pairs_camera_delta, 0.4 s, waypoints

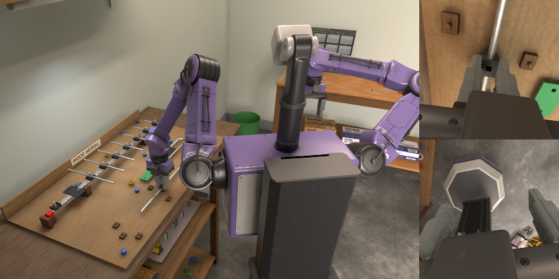R 362 -98 1231, 1 85 52, 99 -6 9, 94. L -186 178 1286, 1 85 52, -91 -20 35, 19. Base. Camera 859, -1 -85 -52

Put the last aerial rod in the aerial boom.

R: position x=+0 y=+0 z=+0 | L: position x=-13 y=-44 z=-33 rotation rx=+0.1 ry=+2.6 rz=+1.6 grip=-19 | base forward=+0 left=+0 turn_left=+0.0
